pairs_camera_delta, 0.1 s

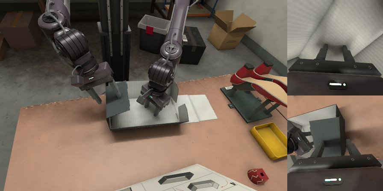R -127 5 557, 33 70 64, -94 31 14, 66. L 34 59 663, -10 63 77, -69 -60 39, 45. Base. Camera 559, 11 -63 -77

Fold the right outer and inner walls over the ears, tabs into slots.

R: position x=+0 y=+1 z=+0 rotation rx=+0.0 ry=-0.1 rz=+0.0 grip=-1 | L: position x=+0 y=+5 z=+9 rotation rx=+0.2 ry=+0.0 rz=-0.1 | base forward=+0 left=+0 turn_left=+0.0
